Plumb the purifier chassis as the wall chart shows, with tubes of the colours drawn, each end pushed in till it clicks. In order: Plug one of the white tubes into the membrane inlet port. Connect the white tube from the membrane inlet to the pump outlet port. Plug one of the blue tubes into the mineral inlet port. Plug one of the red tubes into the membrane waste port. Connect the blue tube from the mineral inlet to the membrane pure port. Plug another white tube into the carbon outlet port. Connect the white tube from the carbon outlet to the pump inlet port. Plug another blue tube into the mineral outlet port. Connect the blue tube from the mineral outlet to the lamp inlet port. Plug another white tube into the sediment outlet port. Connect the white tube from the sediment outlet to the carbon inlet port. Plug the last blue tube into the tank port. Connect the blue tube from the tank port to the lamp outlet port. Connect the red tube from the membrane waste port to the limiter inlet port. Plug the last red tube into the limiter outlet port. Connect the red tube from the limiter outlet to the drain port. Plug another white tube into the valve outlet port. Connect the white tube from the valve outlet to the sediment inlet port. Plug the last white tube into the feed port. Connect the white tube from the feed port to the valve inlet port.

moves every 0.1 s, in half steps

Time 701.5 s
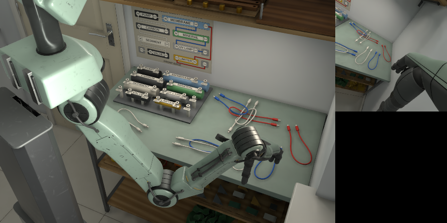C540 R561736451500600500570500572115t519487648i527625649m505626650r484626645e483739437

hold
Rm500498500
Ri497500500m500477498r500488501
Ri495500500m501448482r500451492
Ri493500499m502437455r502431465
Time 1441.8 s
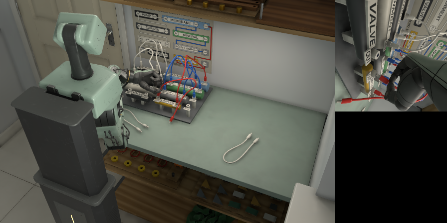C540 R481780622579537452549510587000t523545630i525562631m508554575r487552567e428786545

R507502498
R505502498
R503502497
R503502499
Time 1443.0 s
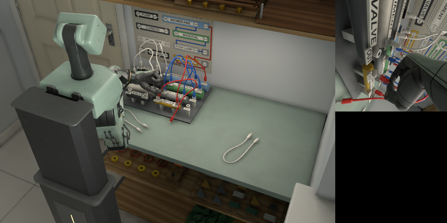C540 R482781622579537452549510587000t523545630i525562631m508554575r487552567e429787545

hold
hold
hold
hold
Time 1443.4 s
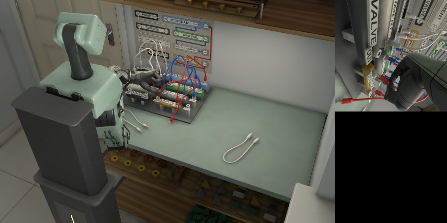C540 R482781622579537452549510587000t523545630i525562631m508554575r487552567e429787545

hold
hold
hold
hold
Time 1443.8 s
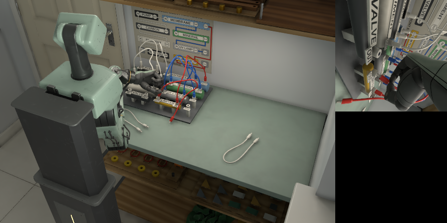C540 R482781622579537452549510587000t523544630i525562631m508554575r487552567e429787545

hold
hold
hold
hold
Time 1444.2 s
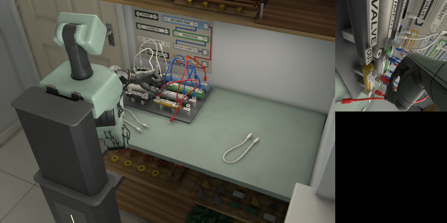C540 R482781622579537452549510587000t523544630i525562631m508554575r487552567e429787545

hold
hold
hold
hold
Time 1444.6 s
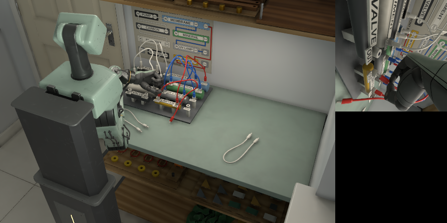C540 R482781622579537452549510587000t523544630i525562631m508554575r487552567e429787545

hold
hold
hold
hold
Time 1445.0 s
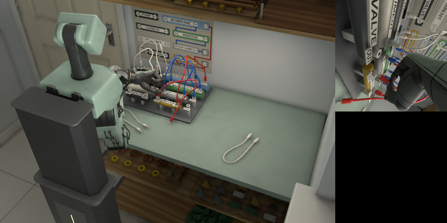C540 R482781622579537452549510587000t523544630i525562631m508554575r487552567e429787545

hold
hold
hold
hold
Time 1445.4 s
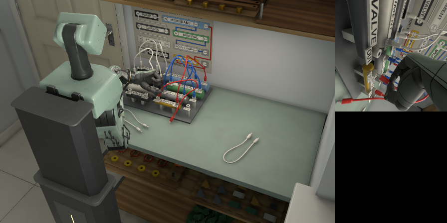C540 R482781622579537452549510587000t523544630i525562631m508554575r487552567e429787545

hold
hold
hold
hold
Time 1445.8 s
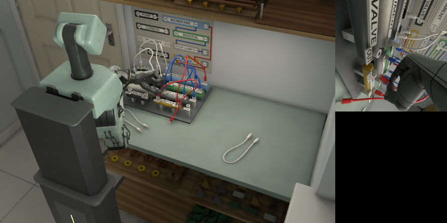C540 R482781622579537452549510587000t523544630i525562631m508554575r487552567e429787545

hold
hold
hold
hold
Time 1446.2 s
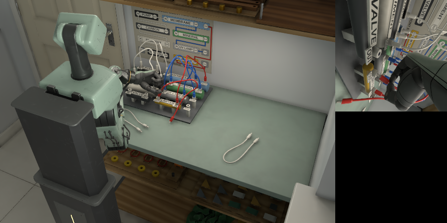C540 R482781622579537452549510587000t523544630i525562631m508554575r487552567e429787545

hold
hold
hold
hold
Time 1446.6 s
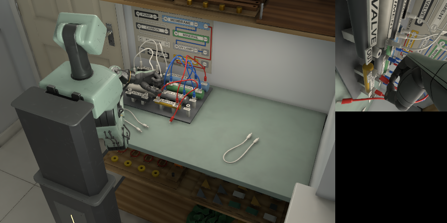C540 R482781622579537452549510587000t523544630i525562631m508554575r487552567e429787545

hold
hold
hold
hold
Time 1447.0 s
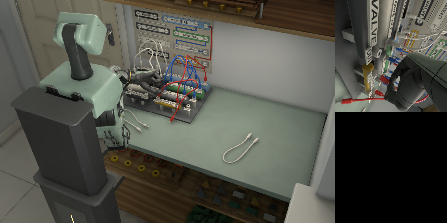C540 R482781622579537452549510587000t523544630i525562631m508554575r487552567e429787545

hold
hold
hold
hold
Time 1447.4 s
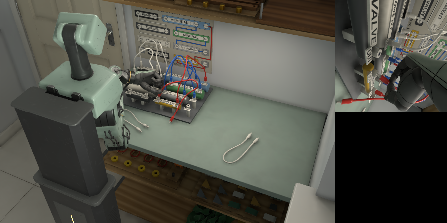C540 R482781622579537452549510587000t523544630i525562631m508554575r487552567e429787545

hold
hold
hold
hold
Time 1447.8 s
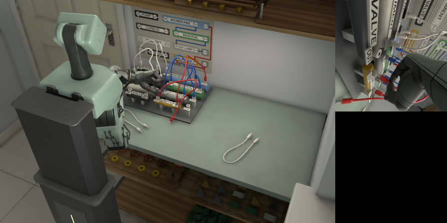C540 R482781622579537452549510587000t523544630i525562631m508554575r487552567e429787545

hold
hold
hold
hold
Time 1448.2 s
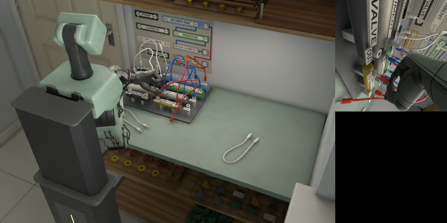C540 R482781622579537452549510587000t523544630i525562631m508554575r487552567e429787545

hold
hold
hold
hold
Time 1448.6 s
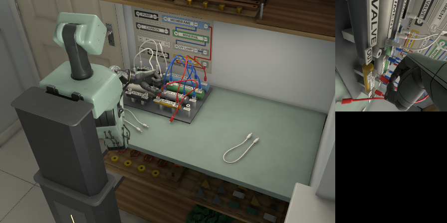C540 R482781622579537452549510587000t523544630i525562631m508554575r487552567e429787545

hold
hold
hold
hold
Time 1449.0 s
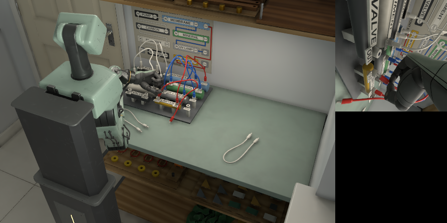C540 R482781622579537452549510587000t523544630i525562631m508554575r487552567e429787545

hold
hold
hold
hold
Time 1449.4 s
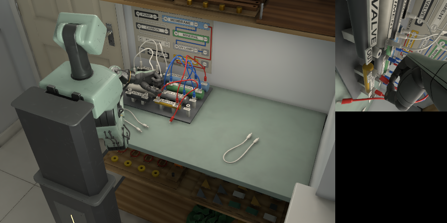C540 R482781622579537452549510587000t523544630i525562631m508554575r487552567e429787545

hold
hold
hold
hold
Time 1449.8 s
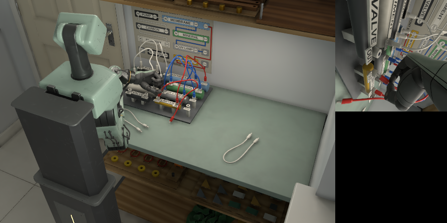C540 R482781622579537452549510587000t523544630i525562631m508554575r487552567e429787545

hold
hold
hold
hold
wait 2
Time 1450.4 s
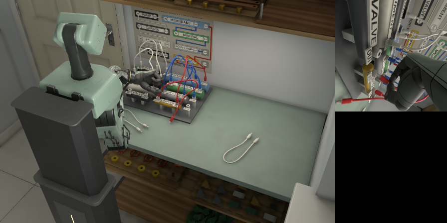C540 R482781622579537452549510587000t523544630i525562631m508554575r487552567e429787545

hold
hold
hold
hold
hold
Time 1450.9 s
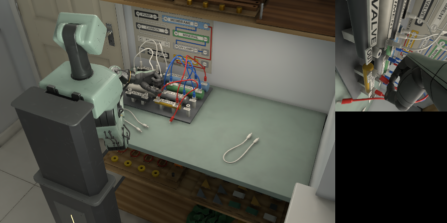C540 R482781622579537452549510587000t523544630i525562631m508554575r487552567e429787544

hold
hold
hold
hold
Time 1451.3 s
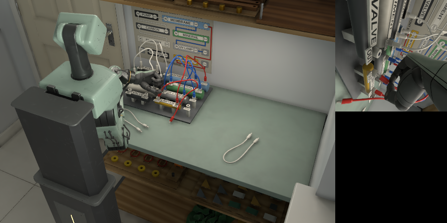C540 R482781622579537452549510587000t523544630i525562631m508554575r487552567e429787545

hold
hold
hold
hold
